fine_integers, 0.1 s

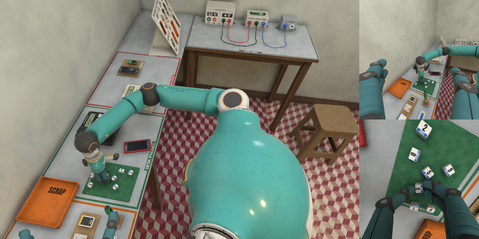R 512 24 23, -1 0 -100, -53 85 1, 13, tips 0 -16 146, 12 14 147, -12 15 147. L 326 286 421, 57 -81 -17, -82 -55 -14, 126, tips 0 75 145, 12 -74 147, -12 -74 147. Base. Camera 103 334 879, 18 -61 -77, -96 -29 0
51154,2441,2330,8596,-30128,-85,1333,0,-1577,14589,1152,1442,14681,-1151,1490,14693,32586,28587,42123,17698,-10861,16080,12610,0,7515,14544,1151,-7410,14652,-1152,-7410,14652,0,0,0

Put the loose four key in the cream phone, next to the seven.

51155,2434,2309,8597,-30126,-78,0,0,-1077,14389,1151,1290,14558,-1151,1190,14593,32596,28587,42116,17698,-10860,16079,12610,0,7516,14544,1152,-7410,14652,-1152,-7410,14652,-6,-14,0
